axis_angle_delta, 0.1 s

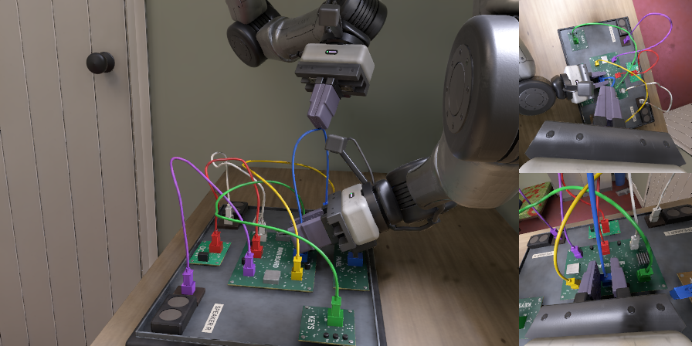R 15 -41 68, -56 71 -43, 79 62 0, 19. L 61 -28 230, -58 -15 -80, -25 97 0, 0. Base. Camera -476 -478 344, 66 70 -27, 73 -68 1

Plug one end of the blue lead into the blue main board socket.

right gripper: 3.6
left position: 0.0 0.0 0.1
